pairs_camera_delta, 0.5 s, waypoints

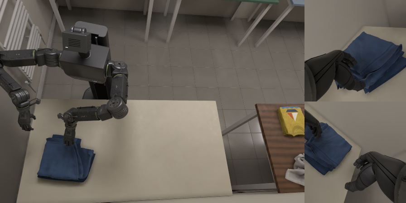R -710 131 1226, -7 41 91, -3 91 -41, 52, tips 13 7 105, 17 72 106, 4 72 105, -11 72 102, -23 74 91. L -520 230 1296, -17 39 90, 17 -89 42, 53, tips 12 -6 104, 18 -72 105, 3 -72 105, -11 -73 102, -23 -74 92. Base. Camera 1445, 12 -40 -91

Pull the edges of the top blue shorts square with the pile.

R: rotation rx=+0.0 ry=+0.0 rz=+0.1 grip=+1 thumb thumb_x=+0 thumb_y=+0 thumb_z=+0 index index_x=+0 index_y=+0 index_z=+0 middle middle_x=+0 middle_y=+0 middle_z=+0 little little_x=+0 little_y=+0 little_z=+0 | L: position x=-23 y=+18 z=+35 rotation rx=-0.5 ry=+0.4 rz=+2.2 grip=-1 thumb thumb_x=+0 thumb_y=+0 thumb_z=+0 index index_x=+0 index_y=+0 index_z=+0 middle middle_x=+0 middle_y=+0 middle_z=+0 ring ring_x=+0 ring_y=+0 ring_z=+0 little little_x=+0 little_y=+0 little_z=+0 | base forward=+0 left=+0 turn_left=+0.0
